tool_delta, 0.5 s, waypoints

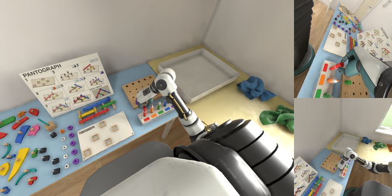R -8 560 329, -1 100 0, -97 -1 -24, 6, tips 15 31 124, 16 60 126, 6 45 63, -11 42 56, -22 42 51. Base. Head -29 54. Camera 702, 1 82 57, 100 -1 0

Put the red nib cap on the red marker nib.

R500500488502501500499t500504499i500497500m500499512r501498510l501497509 B500500500 E500500
